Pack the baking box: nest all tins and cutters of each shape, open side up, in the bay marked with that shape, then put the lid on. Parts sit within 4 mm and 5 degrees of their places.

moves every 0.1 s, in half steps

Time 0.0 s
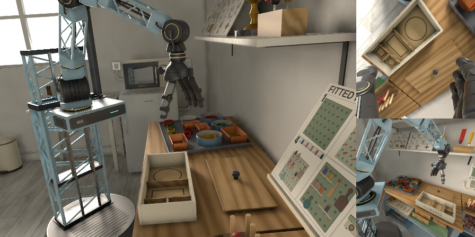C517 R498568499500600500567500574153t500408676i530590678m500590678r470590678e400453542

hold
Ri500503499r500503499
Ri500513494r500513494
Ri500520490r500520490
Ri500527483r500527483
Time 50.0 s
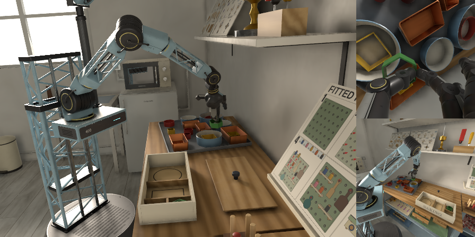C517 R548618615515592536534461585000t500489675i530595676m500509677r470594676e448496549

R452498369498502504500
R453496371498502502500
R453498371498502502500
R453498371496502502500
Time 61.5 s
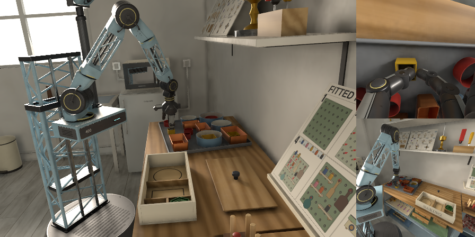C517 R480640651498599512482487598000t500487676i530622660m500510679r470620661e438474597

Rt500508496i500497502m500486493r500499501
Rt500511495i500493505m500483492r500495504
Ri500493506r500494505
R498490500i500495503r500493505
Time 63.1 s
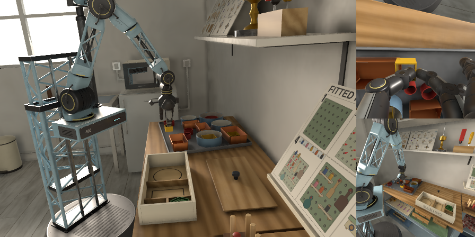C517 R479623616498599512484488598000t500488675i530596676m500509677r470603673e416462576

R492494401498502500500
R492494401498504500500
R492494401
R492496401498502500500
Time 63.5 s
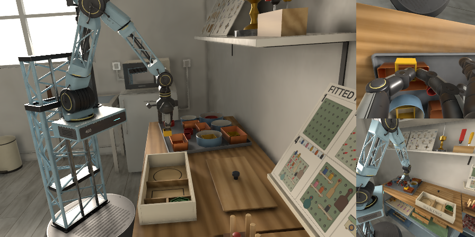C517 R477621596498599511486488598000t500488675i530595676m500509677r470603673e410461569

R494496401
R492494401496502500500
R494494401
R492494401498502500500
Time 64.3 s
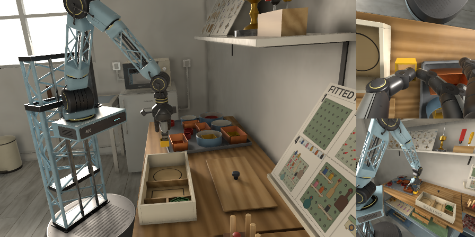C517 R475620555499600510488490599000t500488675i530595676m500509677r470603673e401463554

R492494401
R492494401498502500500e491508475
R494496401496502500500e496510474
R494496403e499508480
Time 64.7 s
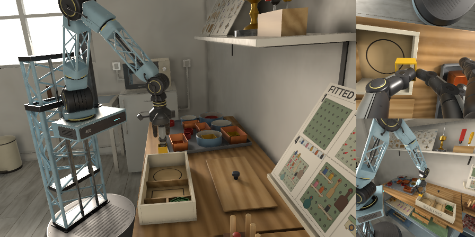C517 R474619535499600509490491599000t500488675i530595676m500509677r470603673e399464548

R492494401498502500500e503510482
R494494401498502500500e505512480
R494496403e509512482
R492496401498502500500e509514479
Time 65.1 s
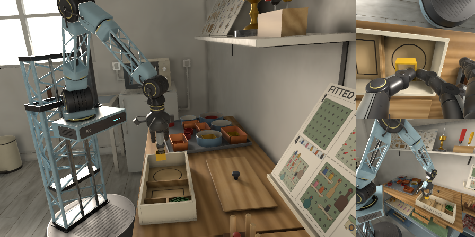C517 R473618515499600508491492599000t500488675i530595676m500509677r470603673e399467544

R492494403e511514481
R494494401496504500500e513516481
R494494401e510518473
R494496403e506522466
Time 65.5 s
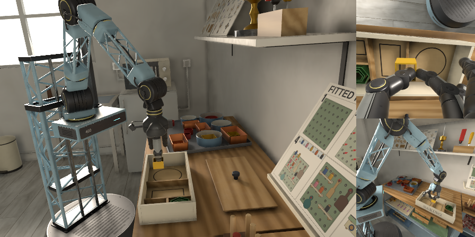C517 R472616495499600507493493599000t500488675i530595676m500509677r470603673e401470539

R492496401498502500500e508524466
R492496401e514524471
R492494401496502500500
R492500403e516528467
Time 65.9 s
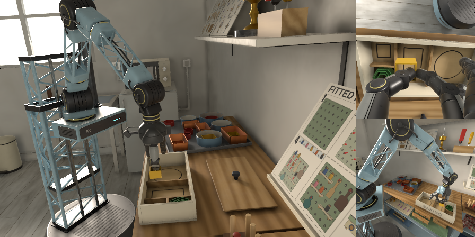C517 R471615474500600507494493600000t500488675i530595676m500509677r470603673e404475531

R491510407498502500500e516536461
R497520418498502500500e522538463
R494528430e520536465
R497524454
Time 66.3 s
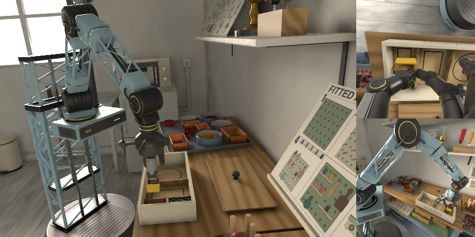C517 R470619457499600506495494600000t500488675i530595676m500509677r470603673e408483524

R499514478
R500502494
hold
hold
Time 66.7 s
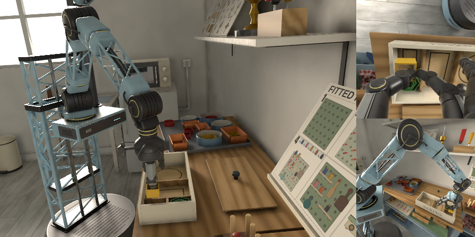C517 R470621454499600506495494600000t500488675i530595676m500509677r470603673e408485522

R500516502494502500500
R500534504492504500500
R500552506494502500500
R500560502
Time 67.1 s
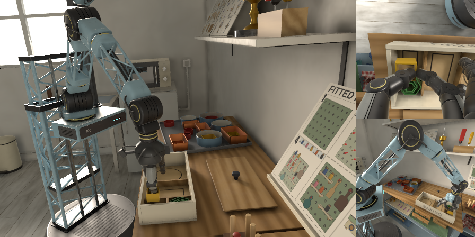C517 R470626454500600502497498600000t500488675i530595676m500509677r470603673e410486522

R500558500
R500548500
R500536502
R500526500
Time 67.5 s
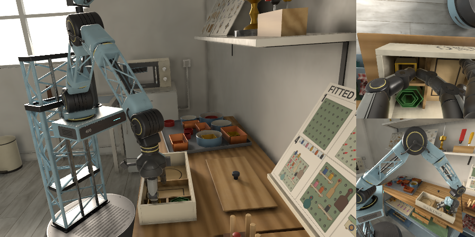C517 R470637454500600502496498600000t500488675i530595676m500509677r470603673e412491518

R500514500
hold
hold
hold
Rt500505498m500492497r500502499
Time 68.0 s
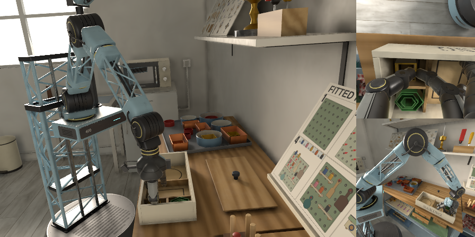C517 R470639454500600502496498600000t500488675i530595676m500509677r470603673e413492517

Rt500501500m500499500r500501500
Rt500499500m500501500
hold
Rt500499499m500500499r500499501
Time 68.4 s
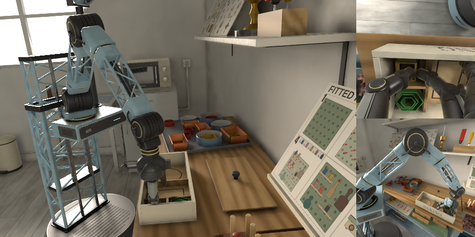C517 R470639454500600502496498600001t500487676i530595676m500511678r470604673e413491517

Rt500499500i500502499m500501500r500501499
Rt500495500i500504498m500505500r500502499
Rt500495500m500505500
Rt500497500i500508496r500506496
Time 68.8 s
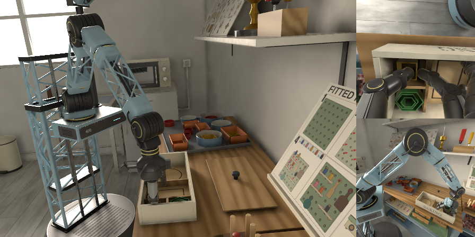C517 R470639454500600502496498600008t500483676i530598674m500514678r470606672e413491517

Rt500498500i500512493r500509494
R500494500i500511494
R500484500r500507495
R500472500i500506497r500506496
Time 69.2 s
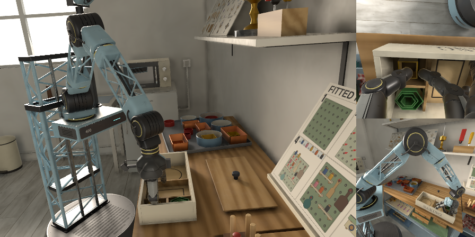C517 R470637455500600502496498600011t500482675i530610668m500516678r470613667e413491518

R500460500i500509494r500506495
R500464500i500510493r500507494
R500480500i500508493r500508493
Ri500505495
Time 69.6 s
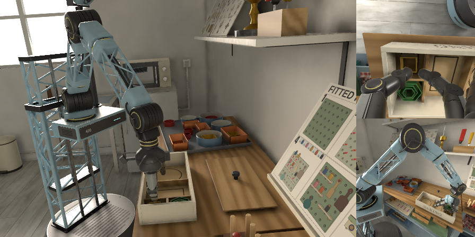C517 R470631455500600501496499600011t500482676i530620661m500516678r470620661e411488520

Ri500505496r500504497
Ri500503497r500502498
R500486502
R502460504i500505496
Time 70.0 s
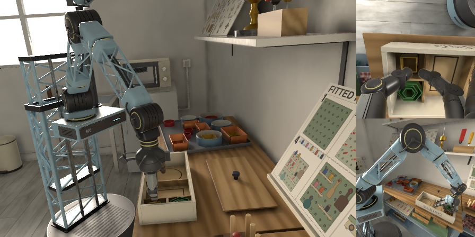C517 R470631455500600502496498600011t500482676i530619662m500516678r470624657e411487520

R515446525i500503497
R537452556502498500500
R557474585504498500500i500505496e521476545
R568490600506498500500e531482546
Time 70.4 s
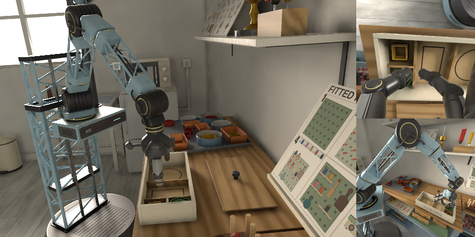C517 R476622465500600503495497600011t500481676i530618662m500516678r470624657e411482528

R572500608506498500500
R572502610506496500500
R572502610i500503497
R572502610504498500500
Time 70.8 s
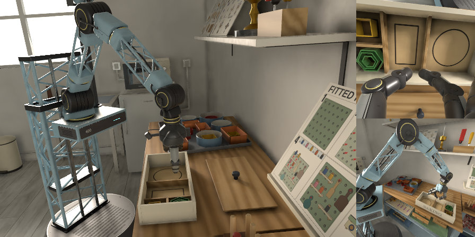C517 R490622487500600506494494600011t500481676i530623659m500516678r470624657e418479536

R572502608506498500500
R570502608506496500500i500504497
R570502608506496500500
R572502610506496500500i500502498e540506536
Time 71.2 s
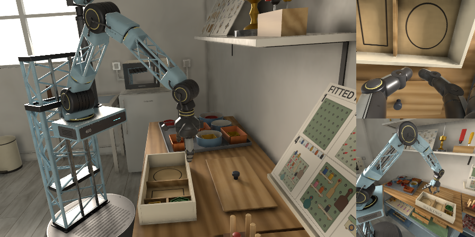C517 R504622510499600509492491599011t500481676i530624657m500516678r470624657e425480543

R572502608506498500500e542508539
R572502608506498500500
R572502608504496500500
R572502608504496498500
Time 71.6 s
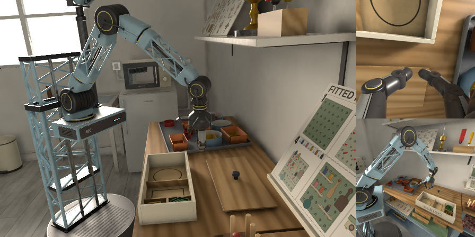C517 R519623532498599512490488599011t500481676i530625657m500516678r470624657e434482551

R572502610506498498500
R570500608506498500500
R570502608506496500500
R574502609e548524541
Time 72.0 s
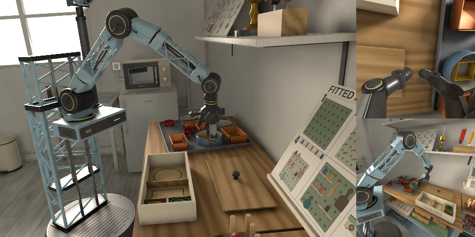C517 R533623555498599516488484598011t500481676i530625657m500516678r470624657e442486558

R572502608504498500500e550526543
R572502610506498500500e550530543
R570502608506496498500e548534541
R570502606506496498500
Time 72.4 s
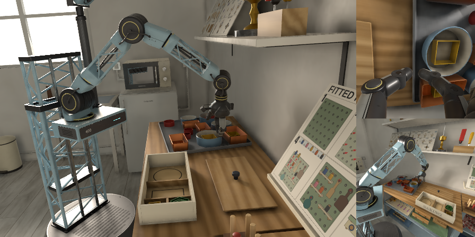C517 R547623578497598519486481597011t500481676i530625657m500516678r470624657e452492567

R572502608
R572502608504498500500
R570504608506498500500
R566510602506496500500
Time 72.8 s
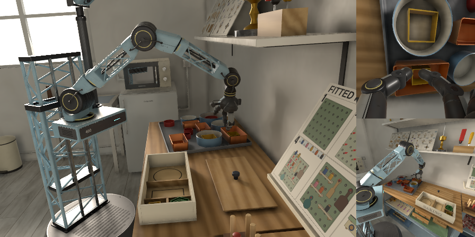C517 R561624600496598522485478596011t500481676i530625657m500516678r470624657e463502576

R557514587
R546518571504498498500
R529516546
hold
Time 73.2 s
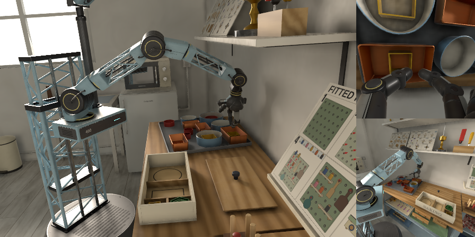C517 R571627615495597524483476596011t500481676i530625657m500516678r470624657e470512583

R502502504
hold
hold
R498522498
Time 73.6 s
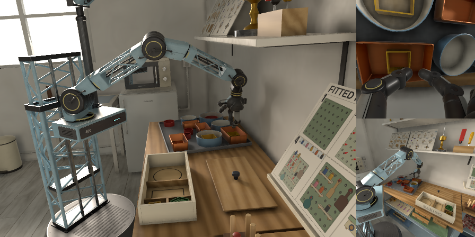C517 R571628616496597524483475595011t500481676i530625657m500516678r470624657e470512584

R498540494500502498500
R498548494
R500534496
R498528500
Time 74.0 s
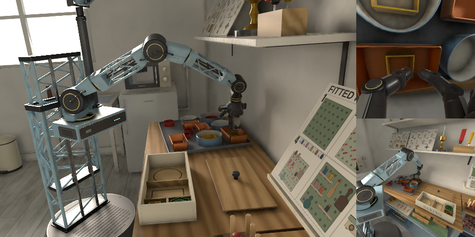C517 R571636615496597524484476596011t500481676i530625657m500516678r470624657e472515583

R500524500
R500516500e506506508
hold
hold
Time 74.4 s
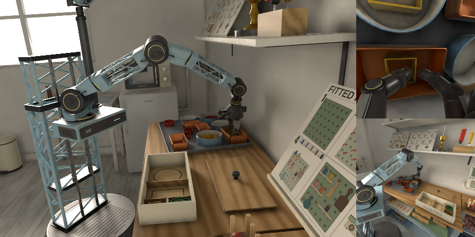C517 R571639615496597524484476596011t500481676i530625657m500516678r470624657e473516584

hold
Rt500501500
Rt500504500m500496500
hold
Rt500504500
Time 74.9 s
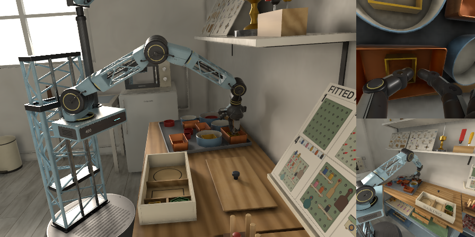C517 R571639615497597524484476596005t500485676i530625657m500513678r470624657e473516584

Rt500504500m500496500
Rt500504500m500496500
Rt500504500m500496500
Rt500501499m500498499
Rt500505498i500495504m500491496r500496504
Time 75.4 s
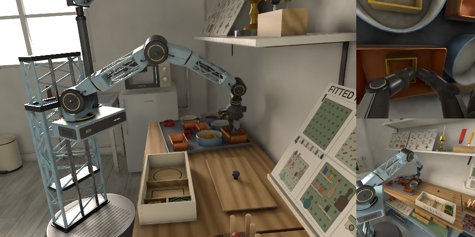C517 R571639615497597524484476596000t500487676i530625657m500510678r470624657e473516584

Rt500509496i500493506m500485493r500493506
R500496500t500510495i500493506m500484492r500493506
R500480500t500511495i500492506r500492506
R498460500i500492506m500484493r500492506
